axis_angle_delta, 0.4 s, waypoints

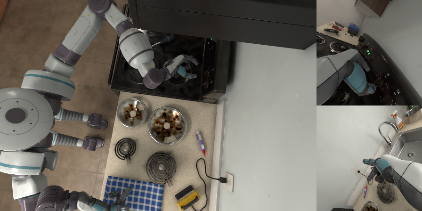R 593 -209 372, 68 67 -30, 61 -74 -27, 0, tips 73 104 113, 24 73 157, 9 54 94. L 838 393 196, 88 0 -47, 0 -100 0, 32, tips 21 -22 153, 22 -94 155, 8 -54 93. Camera 702 -27 1139, -3 20 -98, 99 14 0

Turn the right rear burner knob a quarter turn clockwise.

right position: 0.0 0.0 0.0; rotation: -0.30 -0.62 0.73 0.1; thumb: -3.5 -4.8 -1.3; index: -0.3 -0.5 -0.2; middle: 0.0 0.0 -0.1
left position: 2.7 0.4 -1.2; gripper: 2.3; thumb: 0.0 -0.7 0.0; index: 0.0 0.6 0.0; middle: 0.0 0.0 0.1
